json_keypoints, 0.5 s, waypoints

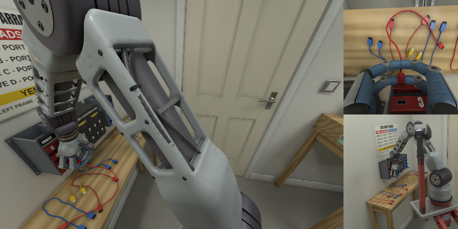R 790 204 965, 6 5 -100, -64 77 0, 0, tips 18 -5 130, 18 4 130, -18 14 131, -18 -14 130. Base. Camera 276 132 1414, 65 -56 -51, -65 -76 0
{"arm": {"points": [783.1, 197.4, 1084.4, 796.8, 196.0, 964.8, 784.0, 211.4, 964.8], "thumb": [18.0, -4.8, 130.0], "index": [18.4, 4.0, 130.2], "middle": [-18.4, 13.7, 130.8], "ring": [-18.4, -13.9, 130.4]}, "base": [0.0, 0.0, 0.000]}

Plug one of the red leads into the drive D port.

{"arm": {"points": [790.6, 203.9, 1084.0, 804.8, 202.6, 964.4, 791.9, 218.3, 964.5], "thumb": [18.7, 18.4, 105.8], "index": [18.4, -30.3, 91.5], "middle": [-18.4, -23.3, 94.7], "ring": [-18.4, 22.7, 95.0]}, "base": [0.1, 0.1, 0.000]}
